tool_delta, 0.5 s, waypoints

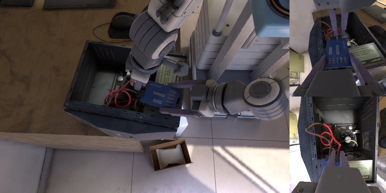R -44 521 229, -18 98 6, 32 0 95, 13. L 40 530 187, -72 65 25, 33 0 94, 69. Camera 728, -5 94 34, 100 5 0

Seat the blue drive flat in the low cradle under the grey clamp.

R500500500500500500487 L500500489500500500511
